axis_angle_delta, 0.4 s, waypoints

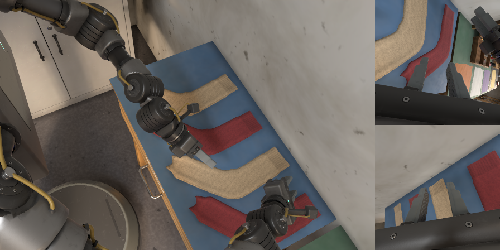R 680 -338 959, 73 36 -58, -1 -84 -54, 33. L 502 -182 976, 50 -58 -64, -2 -75 66, 33. Base. Camera 242 -523 1926, 23 43 -87, 91 -42 4

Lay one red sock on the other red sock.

right position: 5.2 -4.3 3.7; rotation: -0.69 -0.39 0.61 28.1
left position: -2.3 -5.6 2.8; rotation: 0.37 -0.60 -0.71 43.2
base: 0.0 0.0 0.0
